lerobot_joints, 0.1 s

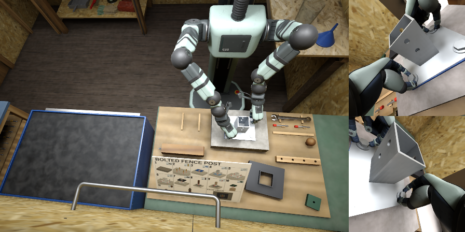R joints 117 10 43 92 18 -1 -48, 551 6 93, 0 -1 -100, 70 72 -1, 8, tips 12 24 105, 13 54 105, 5 36 55, -8 34 50. L joints 135 1 31 127 41 20 32, 457 127 93, -1 -1 -100, -98 -22 1, 8, tips 13 -24 104, 13 -54 105, 6 -36 58, -8 -34 53. Torso joints 708. Base. Camera 889 -161 1136, -38 -12 -92, -10 99 -9
{"right_j1.pos": 116.8, "right_j2.pos": 10.2, "right_j3.pos": 42.6, "right_j4.pos": 92.2, "right_j5.pos": 17.6, "right_j6.pos": -1.3, "right_j7.pos": -48.4, "right_grip.pos": 10, "right_thumb_x.pos": 12.2, "right_thumb_y.pos": 24.4, "right_thumb_z.pos": 104.7, "right_index_x.pos": 13.1, "right_index_y.pos": 53.7, "right_index_z.pos": 105.0, "right_middle_x.pos": 5.3, "right_middle_y.pos": 36.4, "right_middle_z.pos": 55.2, "right_ring_x.pos": -8.1, "right_ring_y.pos": 33.9, "right_ring_z.pos": 50.0, "left_j1.pos": 135.2, "left_j2.pos": 1.2, "left_j3.pos": 31.1, "left_j4.pos": 127.1, "left_j5.pos": 41.0, "left_j6.pos": 20.0, "left_j7.pos": 31.6, "left_grip.pos": 10, "left_thumb_x.pos": 13.5, "left_thumb_y.pos": -24.4, "left_thumb_z.pos": 104.5, "left_index_x.pos": 12.7, "left_index_y.pos": -54.4, "left_index_z.pos": 104.8, "left_middle_x.pos": 5.5, "left_middle_y.pos": -36.5, "left_middle_z.pos": 58.4, "left_ring_x.pos": -8.1, "left_ring_y.pos": -33.7, "left_ring_z.pos": 52.5, "t1.pos": 707.6, "forward.pos": 0.0, "left.pos": 0.0, "turn_left.pos": 0.0}

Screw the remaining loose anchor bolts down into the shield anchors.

{"right_j1.pos": 114.2, "right_j2.pos": 10.1, "right_j3.pos": 38.4, "right_j4.pos": 82.0, "right_j5.pos": 5.3, "right_j6.pos": -22.7, "right_j7.pos": -71.1, "right_grip.pos": 7, "right_thumb_x.pos": 12.8, "right_thumb_y.pos": 25.6, "right_thumb_z.pos": 104.6, "right_index_x.pos": 13.1, "right_index_y.pos": 50.7, "right_index_z.pos": 106.0, "right_middle_x.pos": 5.3, "right_middle_y.pos": 36.4, "right_middle_z.pos": 62.2, "right_ring_x.pos": -8.1, "right_ring_y.pos": 33.9, "right_ring_z.pos": 55.0, "left_j1.pos": 132.7, "left_j2.pos": -7.2, "left_j3.pos": 35.8, "left_j4.pos": 119.3, "left_j5.pos": 54.0, "left_j6.pos": 2.6, "left_j7.pos": 59.5, "left_grip.pos": 2, "left_thumb_x.pos": 13.5, "left_thumb_y.pos": -31.4, "left_thumb_z.pos": 102.5, "left_index_x.pos": 13.7, "left_index_y.pos": -49.4, "left_index_z.pos": 103.8, "left_middle_x.pos": 5.5, "left_middle_y.pos": -36.5, "left_middle_z.pos": 61.4, "left_ring_x.pos": -8.1, "left_ring_y.pos": -33.7, "left_ring_z.pos": 54.5, "t1.pos": 708.2, "forward.pos": 0.0, "left.pos": 0.0, "turn_left.pos": 0.0}
